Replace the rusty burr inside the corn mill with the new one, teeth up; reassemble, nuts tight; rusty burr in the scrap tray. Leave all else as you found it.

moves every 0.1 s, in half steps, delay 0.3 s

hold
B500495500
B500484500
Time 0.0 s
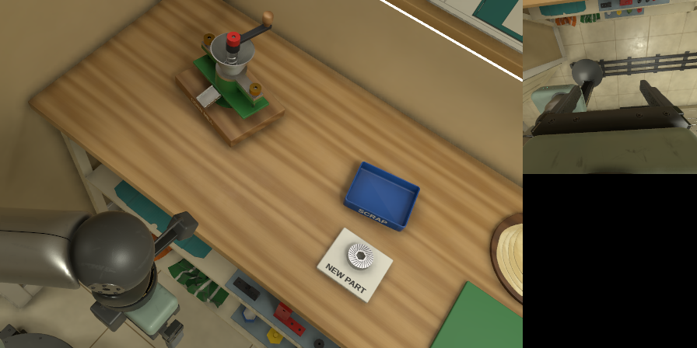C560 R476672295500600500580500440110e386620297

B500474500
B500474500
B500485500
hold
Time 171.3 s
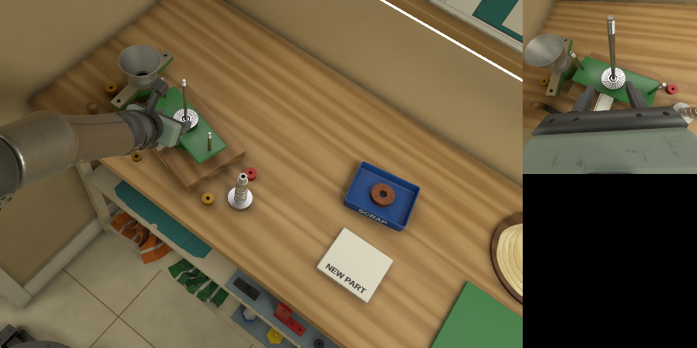C560 R472729414530570564591500457056e430620321

R446532486500510500500
R473534491
R491524496
R496508499
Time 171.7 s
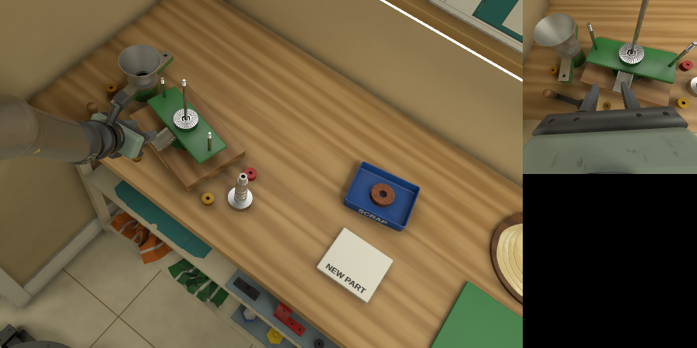C560 R455736409536570561586500449040e421618328

hold
hold
hold
hold
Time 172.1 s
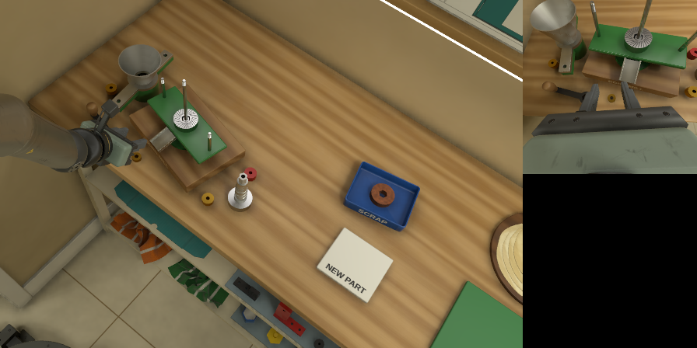C560 R453740408537570561585500448040e422620329

R500526500500502500500e519518509
R500550500
R502564499
R502564499500500500500
R502554499
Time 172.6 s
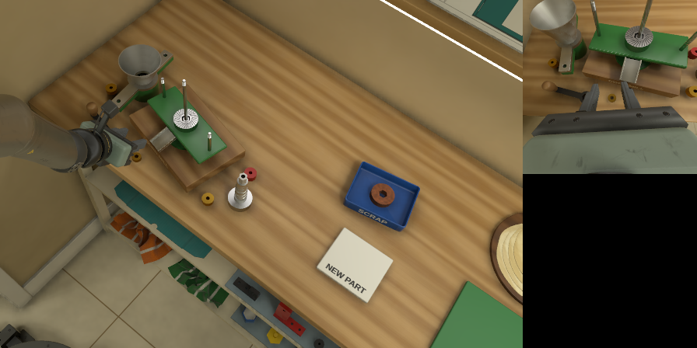C560 R452746408537571560585500447040e426624332

R500538500
R499518498
hold
hold
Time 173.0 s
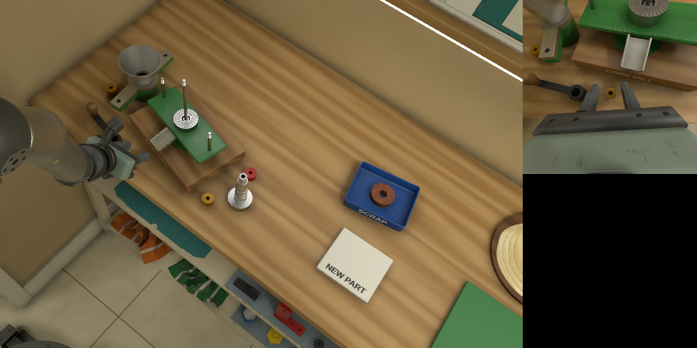C560 R453757408537571560585500447040e432633337

R500500500500500500460
hold
hold
hold
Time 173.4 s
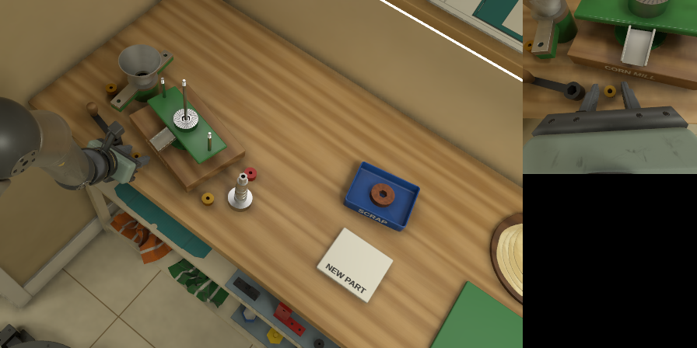C560 R453758408537571560585500447040e432633337

hold
hold
R500476500
R500450500
R500422500
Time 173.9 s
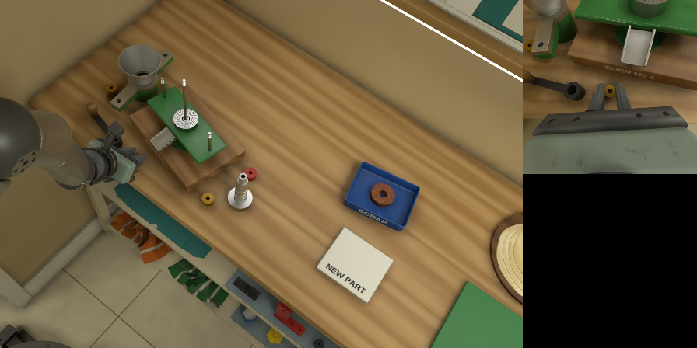C560 R453758408537571560585500447019e432633337

R500404500
R502394501
R505392505
R515394510500502500500
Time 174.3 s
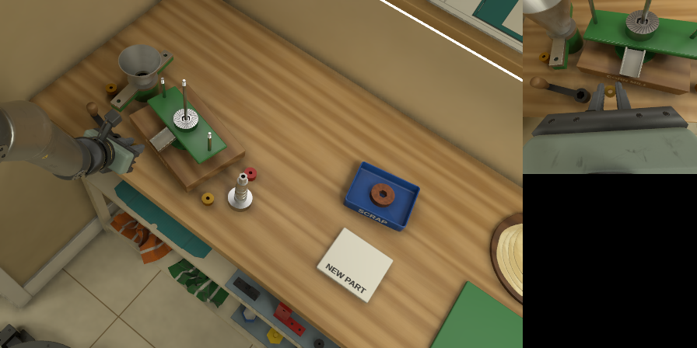C560 R453742408537571560585500447019e423621330

R527398515500504500500
R543408521500504500500
R558416527500506500500
R568426535500508500500
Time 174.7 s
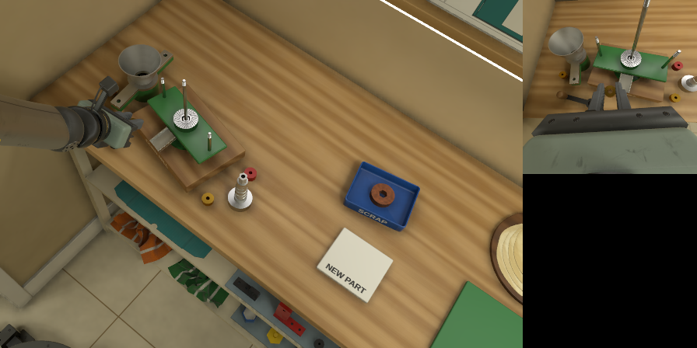C560 R457716411538571560584500446019e409609321

R574434542500508500500
R573446538500506500500
R565458532499506498500
R545484521499506498500
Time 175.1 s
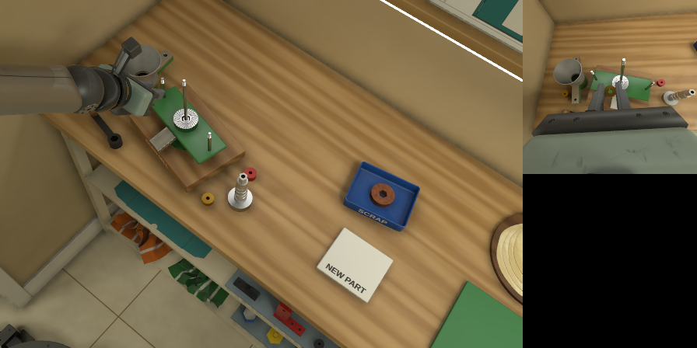C560 R471702417541571558581500442019e401609325

R522508512
R510510506
R504504501502500499500
hold
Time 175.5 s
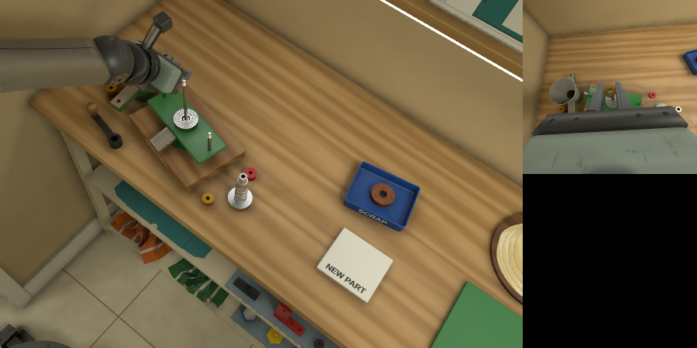C560 R481698423543571556579500439019e402612331

hold
hold
R498512501
R498524501
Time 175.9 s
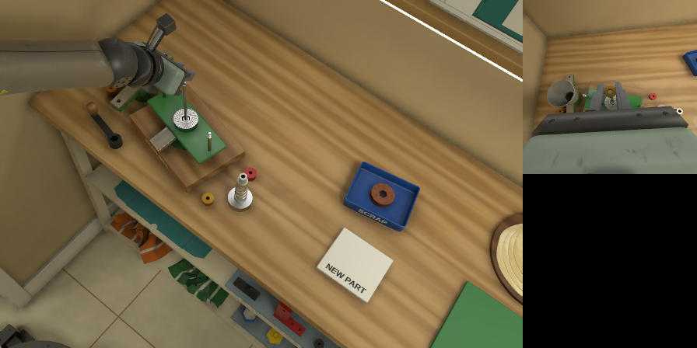C560 R481698423543571556579500439019e403612331

R500526500
R501522498
R500520500
R500518500
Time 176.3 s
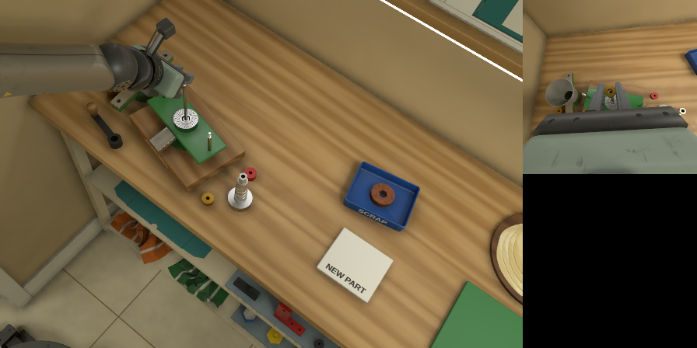C560 R481702423543571556579500439019e405613332

R500512500
hold
hold
hold
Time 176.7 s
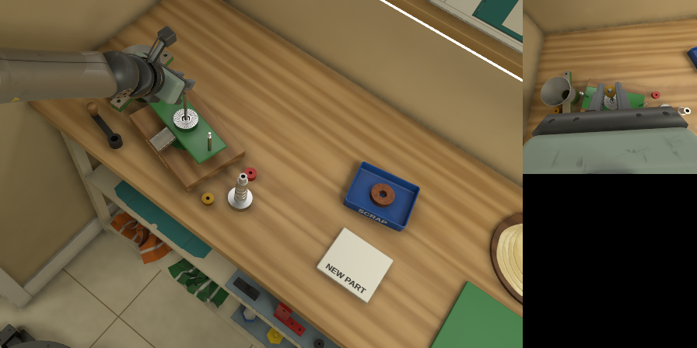C560 R481706423543571556579500439019e407614332

R500522500
R500546500
R500564500
R500572500
R500576500
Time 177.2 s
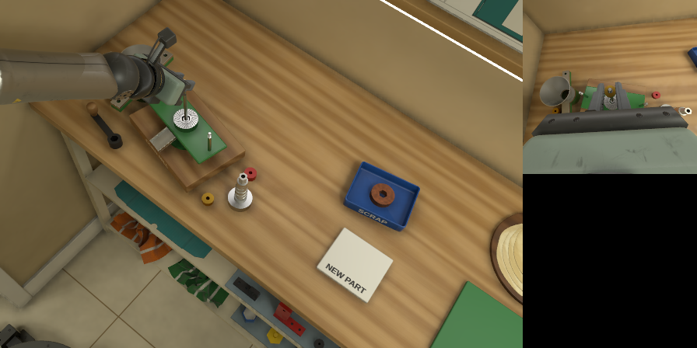C560 R481711423543571556579500439019e410616333

R500574500
R498558501
R500544500
R500532500e525518501
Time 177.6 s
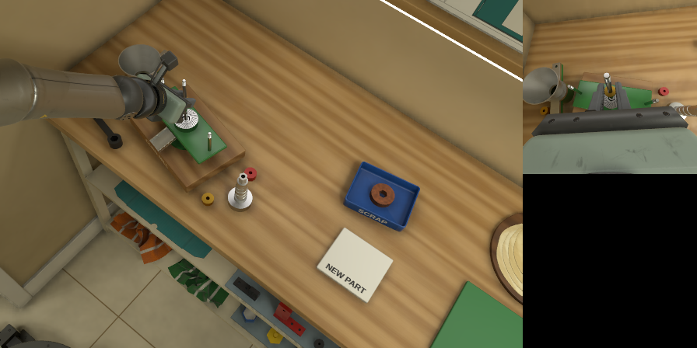C560 R481727423543571556579500439019e420623335

R500524500e519514501
R499512498e509506502
R498504501500500500521e502502501
hold
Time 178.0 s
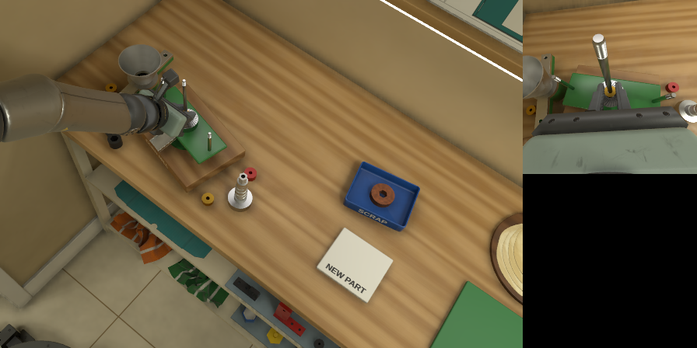C560 R481734423543571556579500439019e425627336

hold
hold
hold
hold
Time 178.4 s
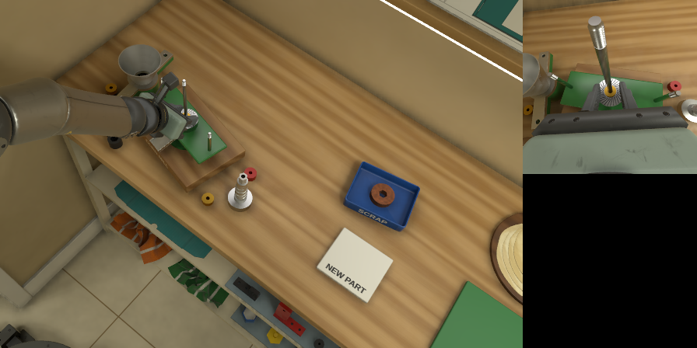C560 R481735423543571556579500439040e426627336

R490482486
R480464472
R477448469
R484446473498500501503
R501452475498502501500
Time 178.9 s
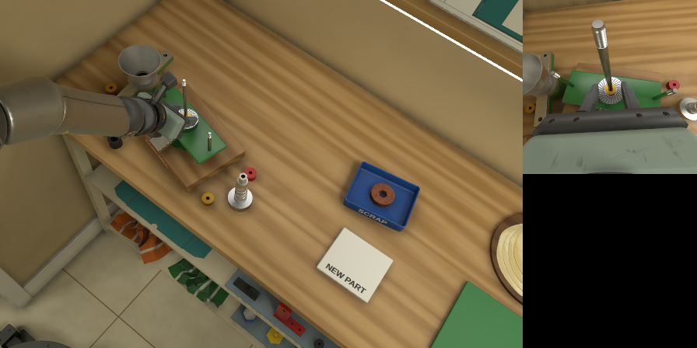C560 R479731420543570556579500439040e423623333

R521462471500506500508
R545482454500512500500
R563498437500516500509
R571504428500518500500
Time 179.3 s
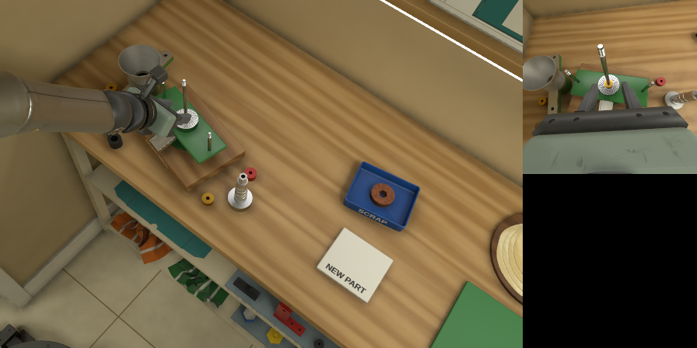C560 R480720413545571555577500437051e417616328

R573504428500518500508
R573504428500518500500
R573506428500518500508
R568506431500518500500
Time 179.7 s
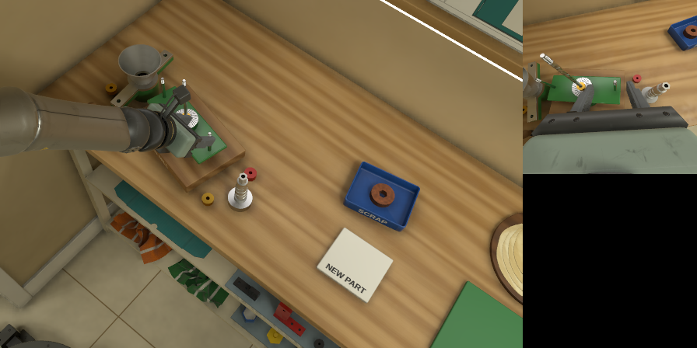C560 R495721397552571548568500427068e421615322

R559508438500516500500
R540516458500510500500
R521524479500506500500
R509518493
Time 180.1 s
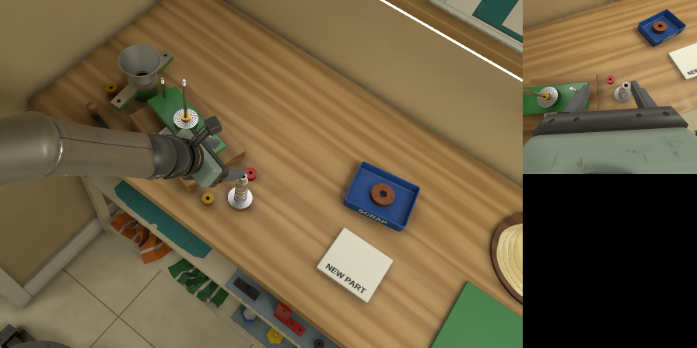C560 R508722384557571542559500420076e427617317

R501508498
hold
hold
hold
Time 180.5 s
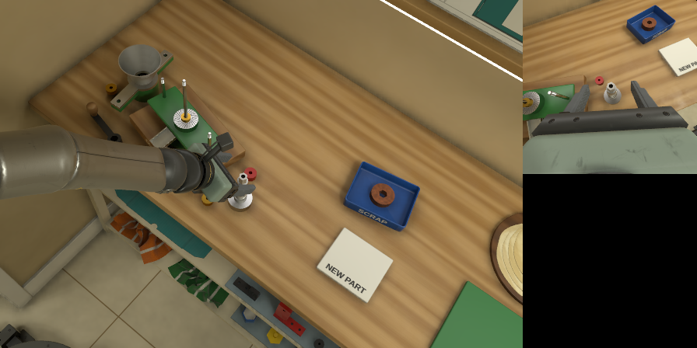C560 R511726380558571541557500418076e430619316

R502522501
R505544505e535526500
R510562506
R510568506
R510574507
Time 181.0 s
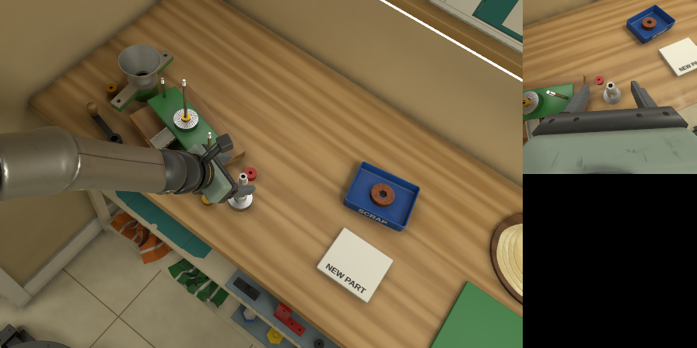C560 R511729381558571540557500418076e433621317

R508574508
R507568504
R504560501
R502546499
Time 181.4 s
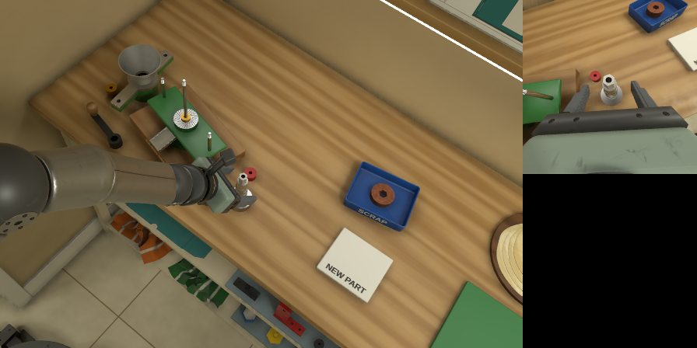C560 R514745382558571540557500418076e444632319

R500530500
R498516501
hold
R500500500
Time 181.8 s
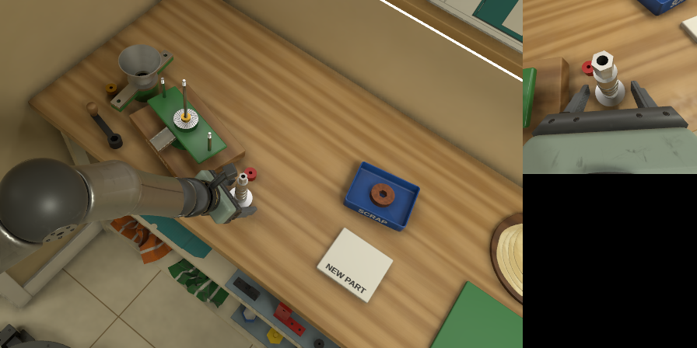C560 R514757383558571541557500418076e450640320

R500500500500500500460
R500500500500500500460
R500500500500500500460
R500500500500500500490
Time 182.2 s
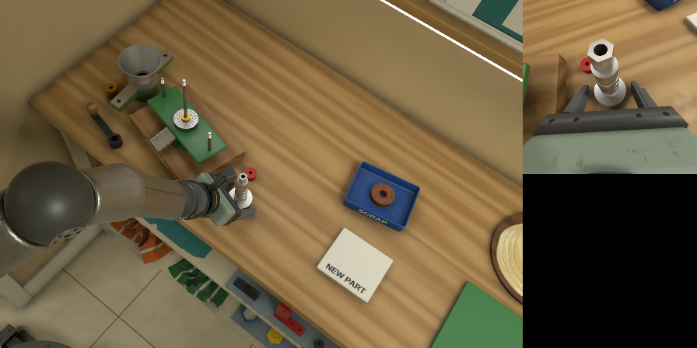C560 R514758383558571541557500418074e450640320

R500500500500500500490
R500500500500500500490
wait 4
R500478500
R500454500
R500426500
R498408501
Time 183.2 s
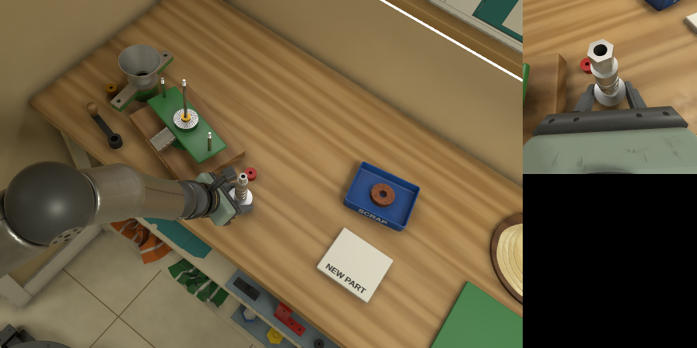C560 R514758383558571540557500418054e449639320

R495396505500498500500
R491396511500494500500
R483400521499492498500
R474406532499488498500
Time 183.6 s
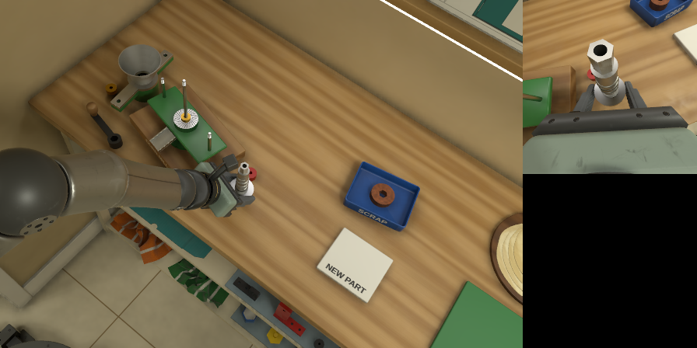C560 R514738383557571541558500418054e439627319

R461418546500480500500
R453428555502476499500
R447436563502476499500
R442442568500478500500
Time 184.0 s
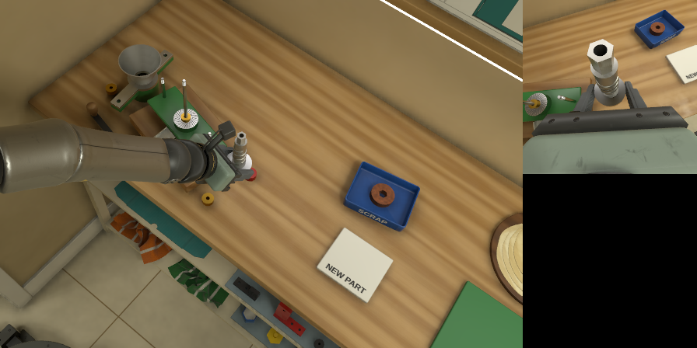C560 R508718390553571546566500425054e426617318

R442444568500482500500
R444444568500488500500
R444444566502494499500
R446448565
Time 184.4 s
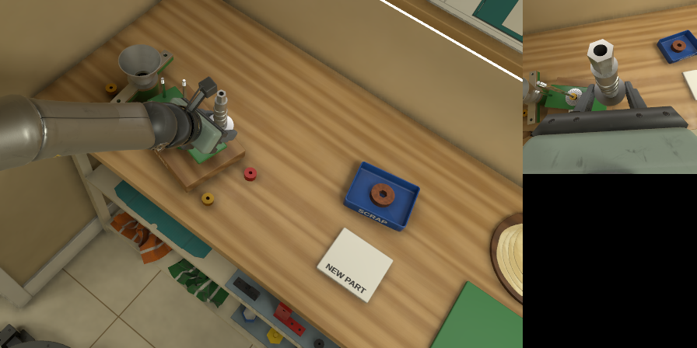C560 R498707403545571554576500436054e418612319

R453462555
R462480544499498498500
R478506525
R491522511
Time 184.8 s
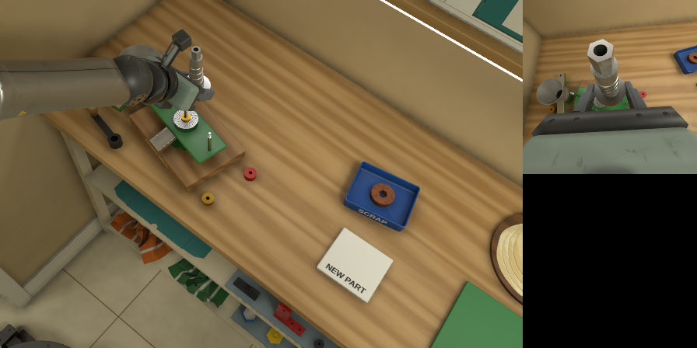C560 R486695417543571556579501439054e406610326

R497520505
R498510501
hold
hold
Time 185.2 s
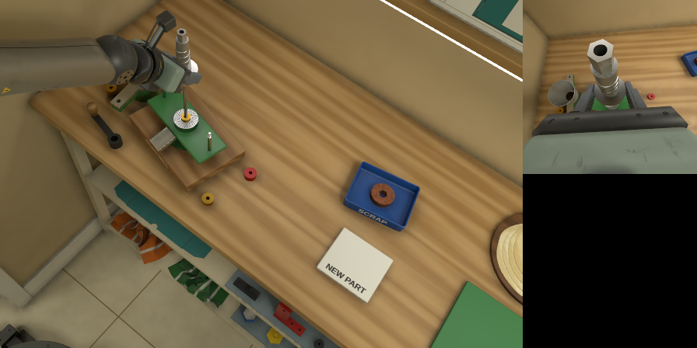C560 R481697422543571556580500439054e405612330

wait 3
R500496500
hold
hold
R499498498
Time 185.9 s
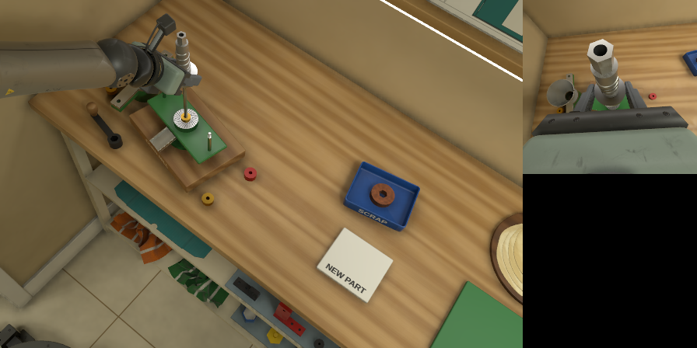C560 R481698423543571556580500439054e405612330

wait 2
R500508500
R500518500
R499522498
R499520498
R500518500
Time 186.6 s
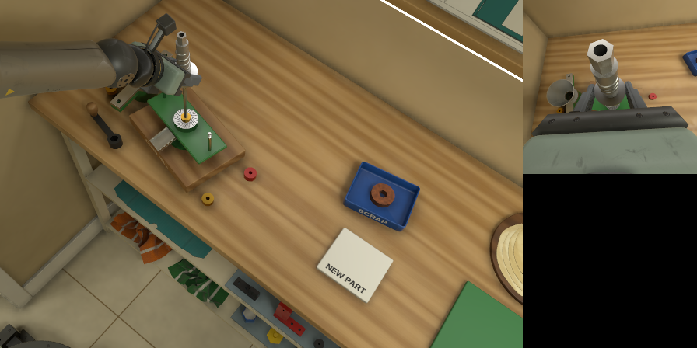C560 R481700422543571556580500439054e406612330

R498518501
R499518498
R499512498
R499506498
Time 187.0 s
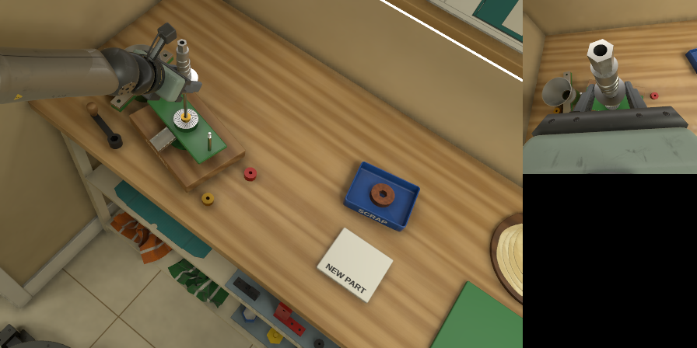C560 R481705423543571556580500439054e408614331

hold
hold
R498498501
R498492501
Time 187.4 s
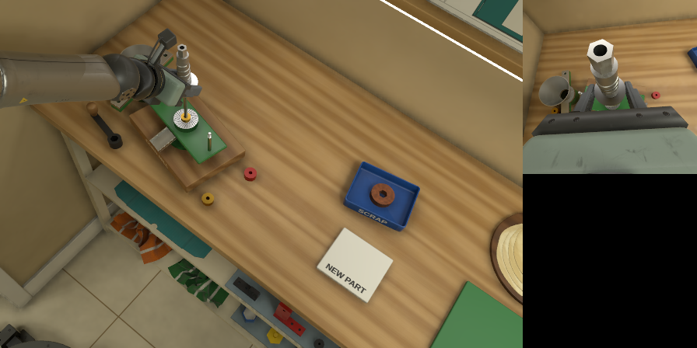C560 R481707422543570557580500439054e409614331

R500498500
R501504498
R501506498
hold
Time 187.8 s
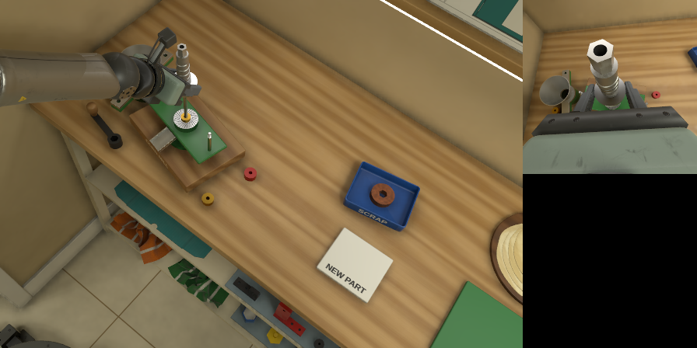C560 R481706423543571556580500440054e409614331

hold
R498518501
R498540501
R500558500
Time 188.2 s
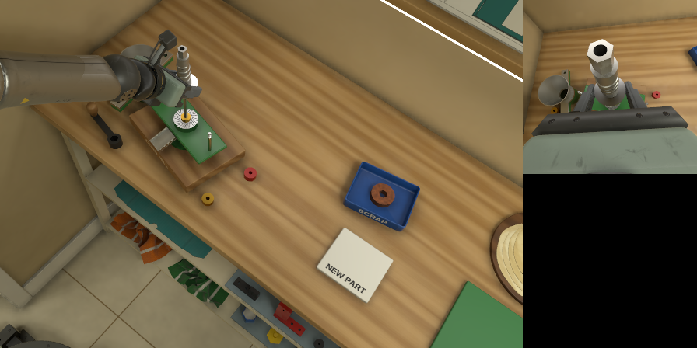C560 R481707422543571556580500439054e409614331

R501564498
R499568498
R500566500
R500552500
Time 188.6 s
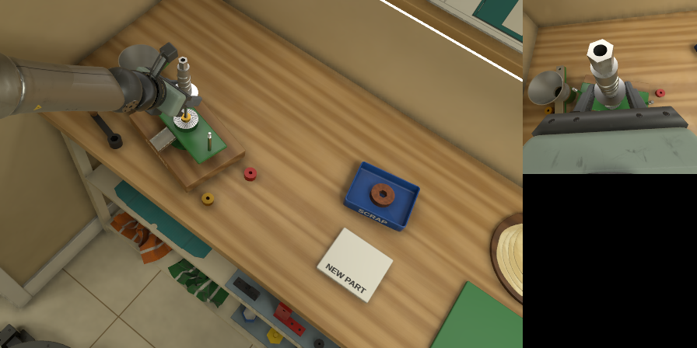C560 R481721422543571556580500439054e415619334

R498538499
R499526498e521514500
R499518498
R500508500
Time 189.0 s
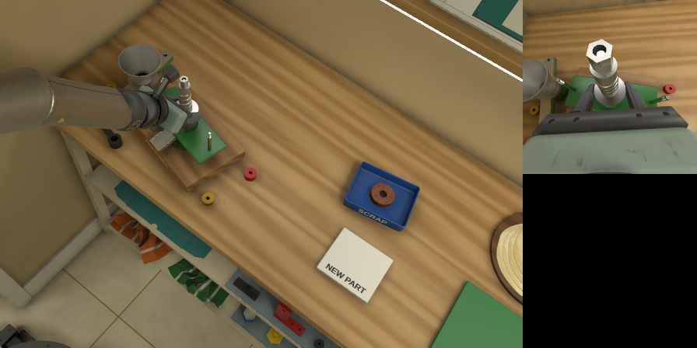C560 R481732423543571556580500439054e421625338

R500502500500500500524
R500500500
hold
hold
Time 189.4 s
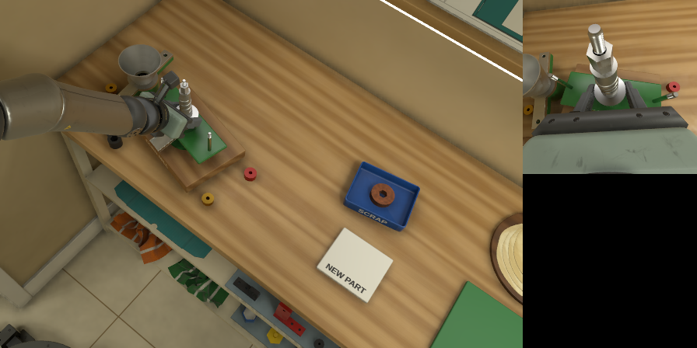C560 R481735423543571556580500439056e424626338

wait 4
R500502500
hold
hold
hold
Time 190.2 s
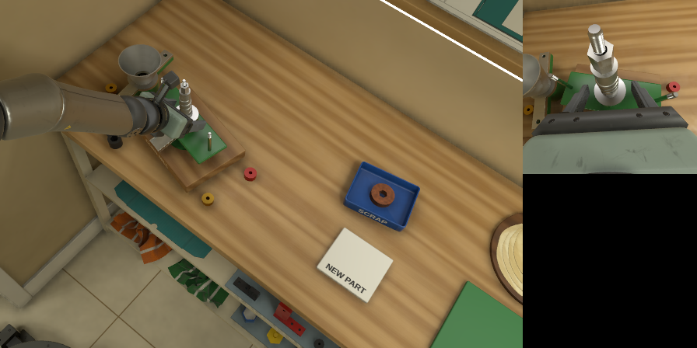C560 R481735422543571556580500439078e424626338

R487482485
R475464470
R463448450
R457448442
R453456445499500502500
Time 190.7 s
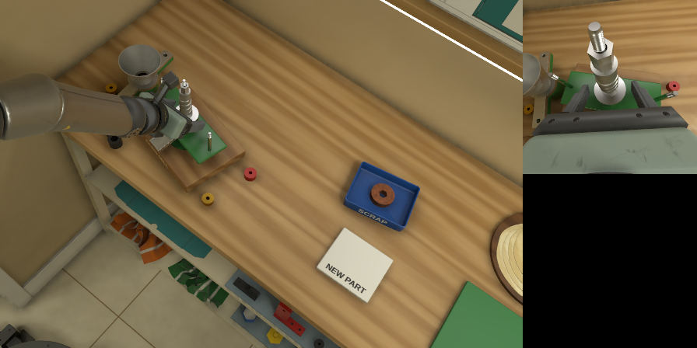C560 R480732420543571556580500439078e421622335

R451470460495500504495
R453494496490498507500
R453510532485496513493
R454522557480496516500
